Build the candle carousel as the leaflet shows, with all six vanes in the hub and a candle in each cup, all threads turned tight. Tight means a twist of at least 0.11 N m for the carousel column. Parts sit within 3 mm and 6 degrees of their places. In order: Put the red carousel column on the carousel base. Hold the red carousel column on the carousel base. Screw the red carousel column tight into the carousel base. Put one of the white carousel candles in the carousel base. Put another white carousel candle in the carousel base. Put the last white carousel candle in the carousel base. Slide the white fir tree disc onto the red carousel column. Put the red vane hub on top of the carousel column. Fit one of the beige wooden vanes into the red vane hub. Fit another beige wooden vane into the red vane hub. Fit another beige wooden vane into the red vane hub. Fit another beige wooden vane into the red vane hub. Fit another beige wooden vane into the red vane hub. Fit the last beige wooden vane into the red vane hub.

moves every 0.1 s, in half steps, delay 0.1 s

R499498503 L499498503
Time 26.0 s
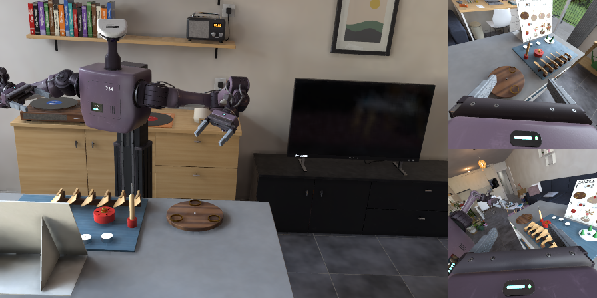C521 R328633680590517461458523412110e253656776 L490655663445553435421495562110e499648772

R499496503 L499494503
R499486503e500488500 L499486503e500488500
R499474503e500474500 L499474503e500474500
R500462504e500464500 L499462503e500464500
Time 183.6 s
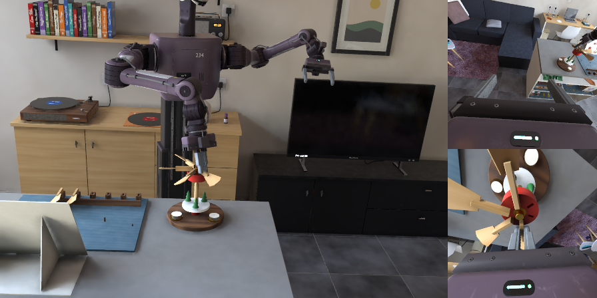C521 R489670618518593469585500552007e407596664 L609615755499553415400495498110e547606845

R499500503500490500500
R499500503500492500500e502494499
R499500503500494500500
hold
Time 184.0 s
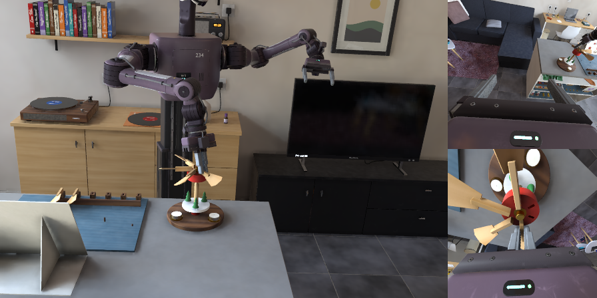C521 R489670618520593471582500557007e406596664 L609615755499553415400495498110e547606845

hold
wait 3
R495498503
hold
hold
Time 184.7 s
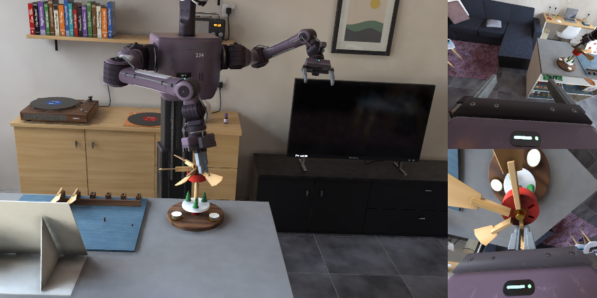C521 R489670618521593471581500558007e406595664 L609615755499553415400495498110e547606845

hold
R496500502500500500519
hold
hold
hold
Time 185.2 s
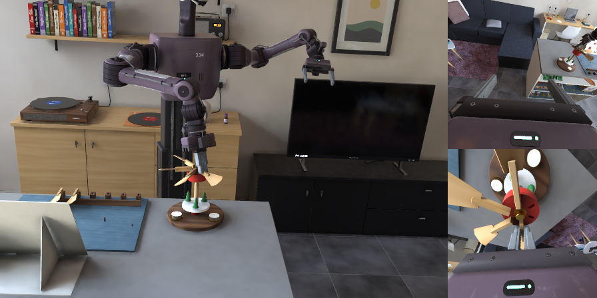C521 R489670619521593471581500558009e406595664 L609615755499553415400495498110e547606845

hold
hold
R499484503
R497460504
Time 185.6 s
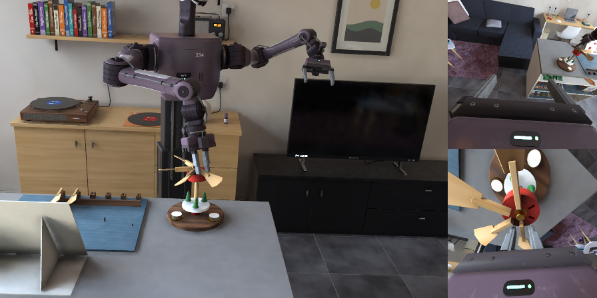C521 R489670619521593471581500558026e406595664 L609615755499553415400495498110e547606845

R478450506500504500500
R446456513500508500500
R413470518500512500500
R391484522500514500500e406480521
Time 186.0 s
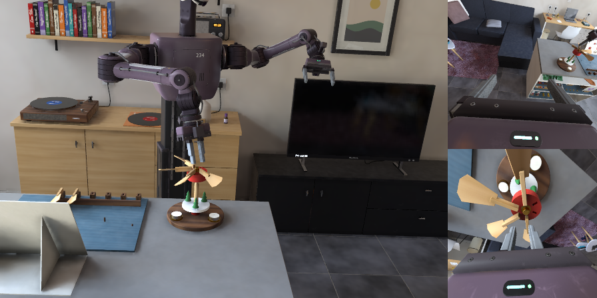C521 R482661620519593470584500555026e400592664 L610615755499553415400494498110e547606845

R381494524500516500500e401474530
R380500527502516499500
R381502529502516499500
R382502528500516500500
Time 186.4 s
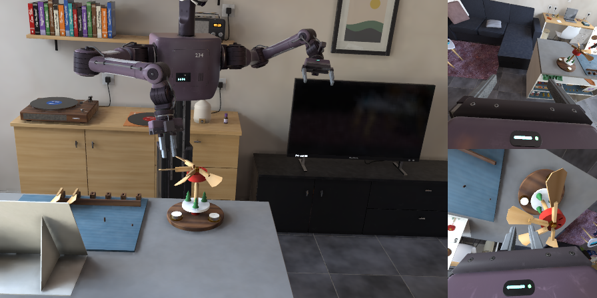C521 R456659626516593468590500544026e378589671 L609615755499553415400495498110e547606845

R382506526501516502500
R382514526501516502500
R382524526500516500500
R385534524500516500500
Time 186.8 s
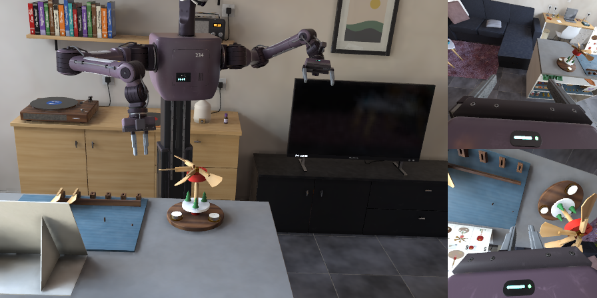C521 R430662631512593466595500533026e358592684 L609615755499553415400495498110e547606845

R390546524501516502500
R396556524500516500500
R400562524500514500500
R402566523500512500500
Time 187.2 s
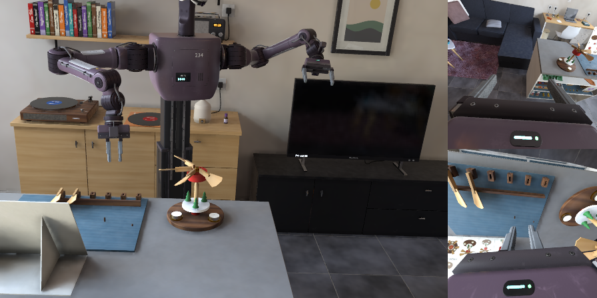C521 R406673636507593465598500521026e344596702 L609615755499553415400495498110e547606845

R404570522500514500500
R404570522500514500500
R408568522500512500500
R412564520500512500500
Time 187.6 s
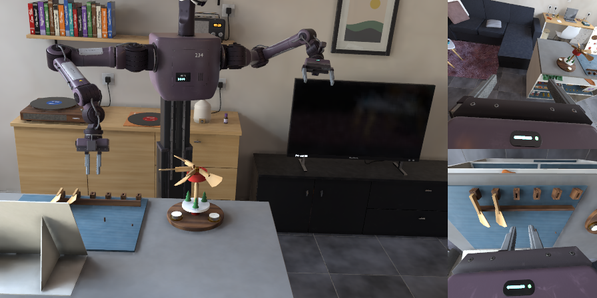C521 R384689641504594465599500511026e338596717 L609615755499553415400495498110e547606845

R423556520497510499500e491500533 Le500498500
R441542515497508499500
R464524508
R485510505500502500500
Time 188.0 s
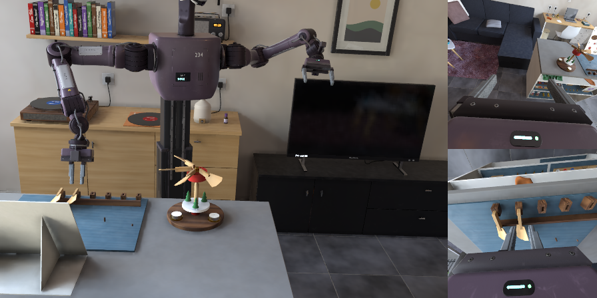C521 R369700645501593464600500504026e336595724 L609615755499553415400495498110e547606845

hold
hold
hold
R501498502
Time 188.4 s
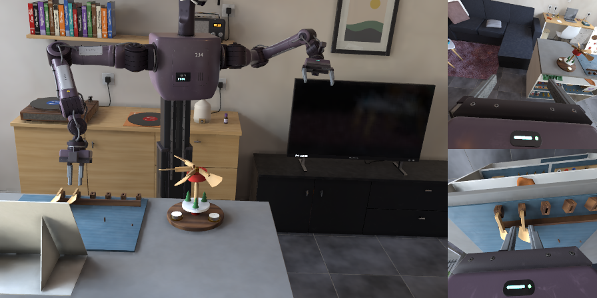C521 R368701645501593464600500503026e336595724 L609615755499553415400495498110e547606845

R505498502
hold
hold
hold
